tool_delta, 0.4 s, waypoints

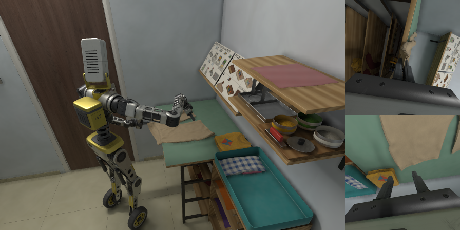R 115 844 1304, 46 88 12, -25 0 97, 51. L -272 1034 1544, 88 24 41, 24 -97 5, 3. Base. Camera 1826, -3 53 85, 100 5 0

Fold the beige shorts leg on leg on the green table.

R511484495500500501500 L489498490500499500502 B514500507
